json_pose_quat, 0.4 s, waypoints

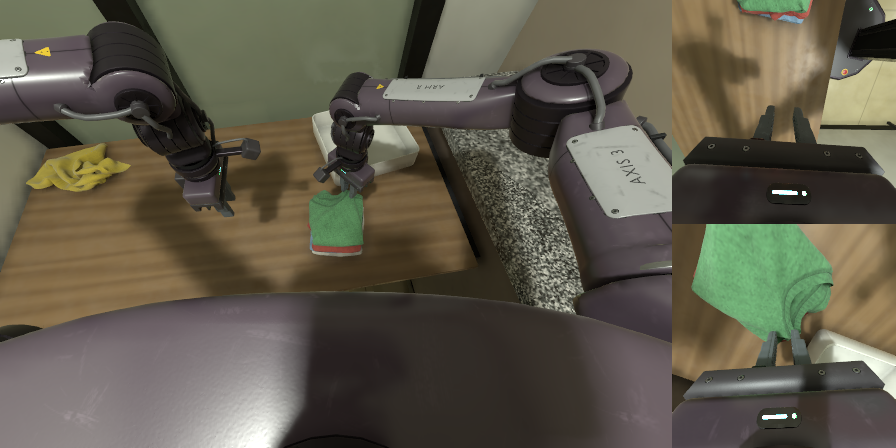R 515 -33 110, 0 0 -100, 70 71 0, 20. L 390 218 252, 0 0 -100, -100 -10 0, 26. Base. Head 0 64. Camera 119 2 723, 43 0 -90, 0 -100 0
{"right": {"position": [0.515, -0.033, 0.110], "rotation": [0.000, -0.379, -0.925, 0.001], "gripper": 0.020}, "left": {"position": [0.390, 0.218, 0.252], "rotation": [0.000, -0.740, 0.672, 0.000], "gripper": 0.026}, "base": [0.000, 0.000, 0.000], "head": [0.002, 1.118]}

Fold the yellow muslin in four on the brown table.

{"right": {"position": [0.506, -0.046, 0.171], "rotation": [0.000, -0.466, -0.885, 0.000], "gripper": 0.026}}
